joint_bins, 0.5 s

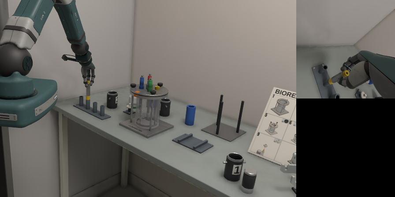R joints -78 34 112 -4 0, 164 556 145, 0 1 -100, 21 98 1, 18, tips 15 30 124, 24 64 125, 6 63 126. Torso joints 663. Base. Camera 533 -933 596, -4 95 -32, 100 6 7

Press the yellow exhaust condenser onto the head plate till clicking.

128 128 128 128 128 0 128 133 127 127 124 127 128 124 127 128 128 128 128
